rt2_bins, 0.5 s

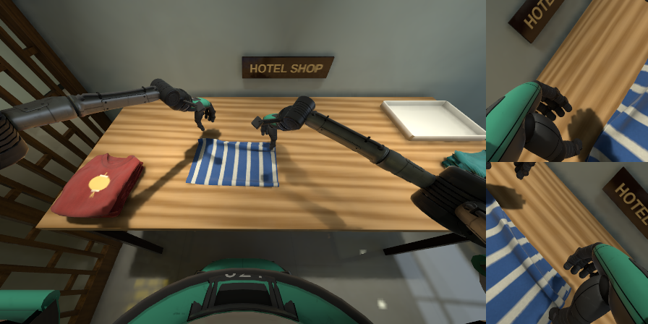R 558 -98 880, 1 2 -100, 97 26 2, 62, tips 15 8 124, 21 85 126, 4 86 126, -13 86 122, -28 88 109. L 643 144 887, 5 -3 -100, -86 50 -6, 43, tips 15 -18 125, 21 -76 125, 4 -76 126, -13 -77 121, -27 -79 109. Base. Head 0 48. Camera 124 -6 1324, 59 0 -80, 0 -100 0

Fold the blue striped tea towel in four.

0 128 128 128 128 128 128 90 128 128 128 128 128 128 128 128 128 128 128 128 128 128 128 128 128 128 128 128 128 139 128 128 128 128 128 128 128 128 128 128 128 128 128 128 128 128 128 128 128 128
